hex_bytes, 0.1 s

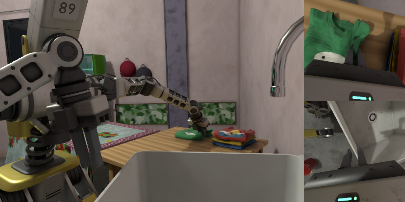R -126 167 460, 17 99 3, 90 -14 -40, 18. L 278 380 1389, 32 85 42, 73 6 -68, 9. Base. Camera 400, -1 12 99, 100 5 0

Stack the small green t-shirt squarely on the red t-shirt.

800800800800800800D54800800800800800800F61800800800
